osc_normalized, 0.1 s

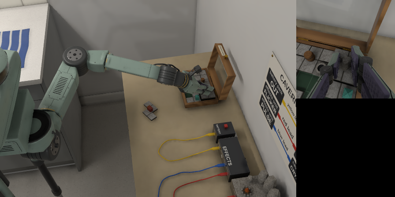R 874 305 871, 73 22 -65, 29 -96 0, 19. Camera 590 -692 1976, 2 66 -75, 99 -9 -6

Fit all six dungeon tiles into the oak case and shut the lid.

[0.001, -0.001, -0.014, 0.000, 0.000, 0.000, 0.77]
